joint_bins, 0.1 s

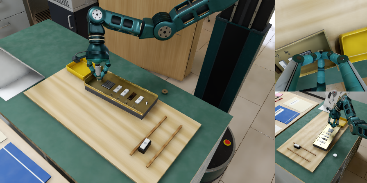R joints 47 50 57 41 -102 101, 506 -348 919, 0 -1 -100, -73 -68 0, 3, tips 0 -10 152, 9 5 152, -8 5 152. Torso joints 666. Base. Camera 1028 234 1591, -58 -42 -70, -62 79 4

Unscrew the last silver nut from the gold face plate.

125 119 150 112 142 170 17 128 128 128 128 128 128 128 128 128 128 128 128 128
